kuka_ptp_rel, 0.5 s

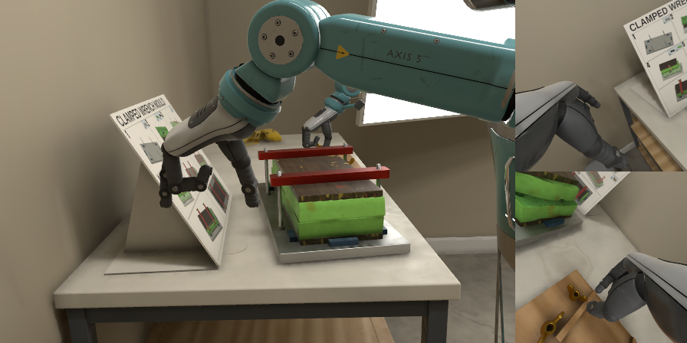R joints 95 77 -80 100 87 -53 0, 566 -390 855, 0 0 -100, 92 39 0, 9, tips 15 29 124, 15 64 126, 7 43 74. L joints 114 74 -85 83 96 -63 23, 610 447 977, 6 -33 -94, -99 -14 -2, 62, tips 15 5 124, 15 -99 125, 6 -43 74. Torso joints 168. Base. Camera 426 947 1136, 23 -94 -24, -97 -22 -5

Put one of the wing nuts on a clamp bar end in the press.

R: PTP_REL {A1 -2.57, A2 0.00, A3 -1.03, A4 1.00, A5 -2.25, A6 3.30, A7 1.23}
R: GRIP(9.4)
L: GRIP(61.5)
